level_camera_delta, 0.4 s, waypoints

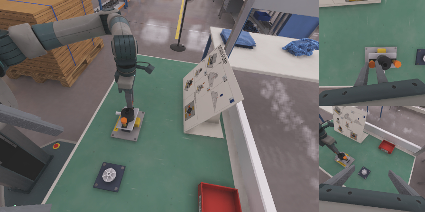R -175 272 90, 57 80 17, 28 0 -96, 128. L -92 486 439, 0 100 0, -2 0 -100, 24. Base. Camera 590, 6 75 66, 100 -8 0

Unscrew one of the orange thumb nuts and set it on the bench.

R500500500 L500499500500382500494 B500500500
